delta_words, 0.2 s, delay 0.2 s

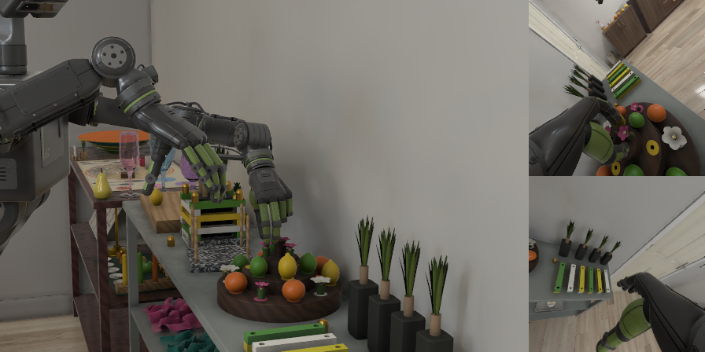R -123 262 1205, 0 100 0, 97 0 -24, 96, tips 15 -12 123, 21 106 124, 4 106 125, -13 107 122, -28 104 102. L 8 438 1588, 9 99 -6, -27 8 96, 39, tips 15 -20 124, 23 -73 125, 7 -74 125, -10 -40 63, -21 -40 58. Base. Camera 580, 0 19 98, 100 -1 0

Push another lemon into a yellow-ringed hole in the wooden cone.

R right 0 tipaway 0 L left 9 up 59 away 40 ccw 3 tipright 1 close 1t500500500i500500500m500500500r500500503l500500501 B500500500
